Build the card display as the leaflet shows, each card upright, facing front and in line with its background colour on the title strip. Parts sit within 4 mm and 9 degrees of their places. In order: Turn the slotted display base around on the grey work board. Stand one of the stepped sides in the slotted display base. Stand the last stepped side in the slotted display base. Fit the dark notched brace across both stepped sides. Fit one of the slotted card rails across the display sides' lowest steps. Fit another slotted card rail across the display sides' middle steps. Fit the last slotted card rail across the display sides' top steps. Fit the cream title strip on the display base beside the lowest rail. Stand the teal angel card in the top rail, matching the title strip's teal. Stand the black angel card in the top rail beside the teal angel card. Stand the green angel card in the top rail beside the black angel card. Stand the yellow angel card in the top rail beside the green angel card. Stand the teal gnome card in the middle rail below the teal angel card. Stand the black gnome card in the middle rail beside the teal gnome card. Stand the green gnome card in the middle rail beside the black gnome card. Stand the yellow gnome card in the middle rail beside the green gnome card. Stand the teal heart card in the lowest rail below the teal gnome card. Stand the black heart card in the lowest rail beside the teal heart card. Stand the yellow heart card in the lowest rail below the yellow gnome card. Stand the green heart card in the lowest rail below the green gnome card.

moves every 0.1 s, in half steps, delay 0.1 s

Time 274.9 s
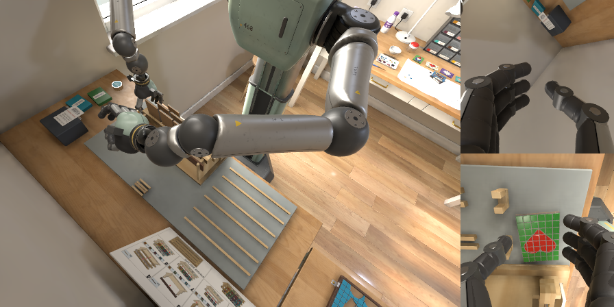C560 R430705426500600499553500585064t500459645i523540647m500540647r477540647e416595487 L438620337428546552479557421018t500519645i523484647m500483646r477484646e568587318

hold
L504498500
R502500500
R502506502
R504512502
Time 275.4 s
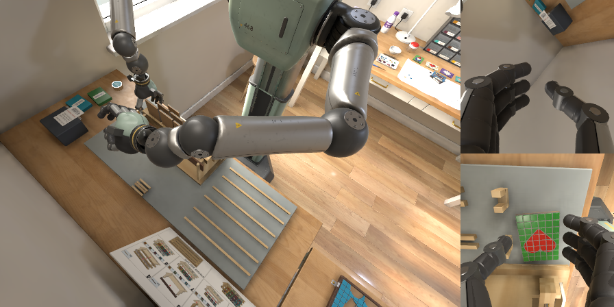C560 R430705425500600499553500585064t500459645i523540647m500540647r477540647e416595487 L438620337428545552479557421018t500519645i523484647m500483646r477484646e568588318

R504518500
R502522498502500500500
R502518500
R504510500t500502500i500498500m500498500r500498500
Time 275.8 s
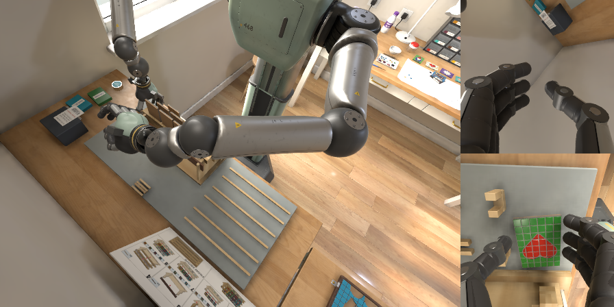C560 R430710426500600500553500585064t500459645i523540647m500540647r477540647e416597485 L438620337428545552479557421018t500519645i523484647m500483646r477484646e568588318

R504504500t500505500i500495500m500495500r500495500
R504502500
R502502500t500505500i500495500m500495500r500495500
R502500500t500505500i500495500m500495500r500495500
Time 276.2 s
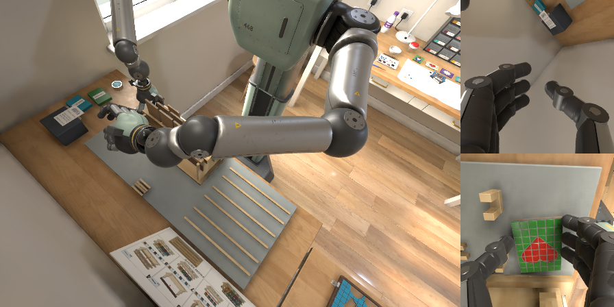C560 R430712426500600501553499585057t500462645i523536647m500536647r477536647e416597484 L438620337428545552479557421018t500519645i523484647m500483646r477484646e568587318

Rt500501500i500500499m500495500r500500499
Rm500495500r500501500
Ri500501500m500495500
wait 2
Rm500495500
Rm500495500
Rm500495500
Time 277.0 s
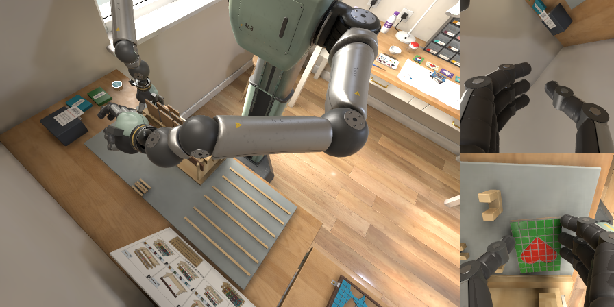C560 R430711426500600501553499585052t500463645i523536647m500533647r477536647e416597484 L438620337428545552479557421018t500519645i523484647m500483646r477484646e568587318

Rm500495500
R502500500m500494500
Rt500504499i500498499m500498499r500498499
Rt500510498i500495499m500495499r500495499
Rt500515497i500493499m500493498r500493499
R502498500i500494499m500492498r500494499
Rm500492499
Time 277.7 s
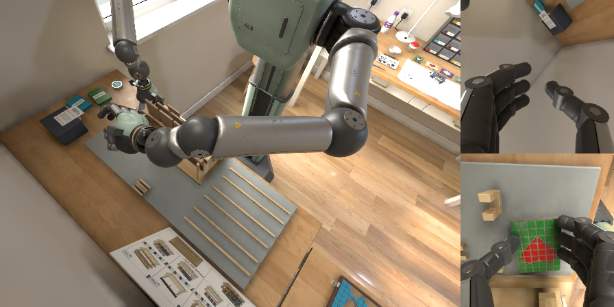C560 R430711426500600501553499585044t500471644i523532646m500532646r477532646e416597484 L438620337428545552479557421018t500519645i523484647m500483646r477484646e568588318

hold
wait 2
R502494500 L493506509
R502490500 L480514518
R502482500 L467522528
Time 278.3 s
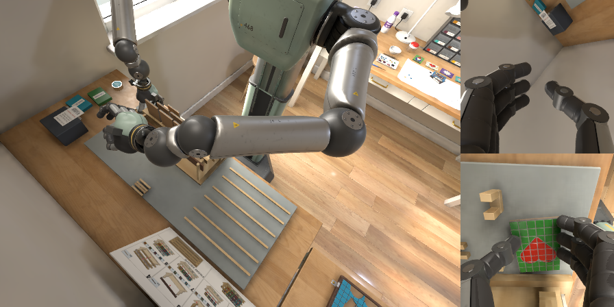C560 R430711426500600500553499585043t500470644i523532646m500531647r477532646e416597485 L437622338428545552479557421018t500519645i523484647m500483646r477484646e567588318

R500472500498500500500 L458526533
R494460495496502500500 L462524530
R487450488492504499500 L475516521
R472442477486508498500 L491506511
